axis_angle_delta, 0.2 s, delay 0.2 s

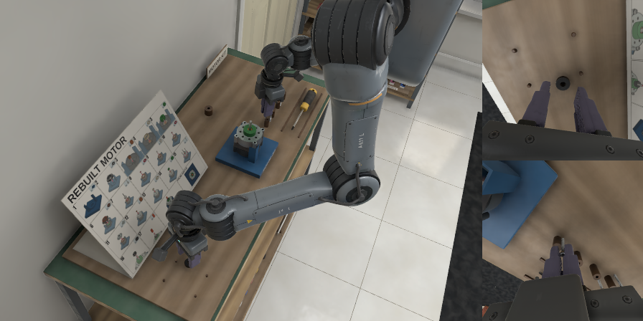R 283 -146 73, 0 0 -100, 79 -61 0, 8. L 251 408 58, 0 0 -100, 91 -41 0, 37. Base. Camera -37 849 1087, 23 -59 -78, -90 -44 6

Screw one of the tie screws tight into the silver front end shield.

right position: -0.1 0.2 5.3; rotation: 0.03 -0.05 1.00 0.9; gripper: 0.5
base: 0.0 0.0 0.0
